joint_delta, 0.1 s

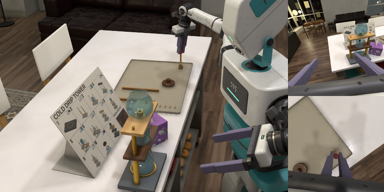R joints 95 116 -83 57 -100 88 12, 75 -839 116, 6 -17 -98, -95 -30 -1, 16. L joints 13 52 55 135 -76 99 4, 356 319 349, 74 -52 -42, -58 -82 0, 128. Torso joints 393. Base. Camera 707 1114 1055, -17 -84 -52, -97 23 -4

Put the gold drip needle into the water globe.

R490498518498498510500484
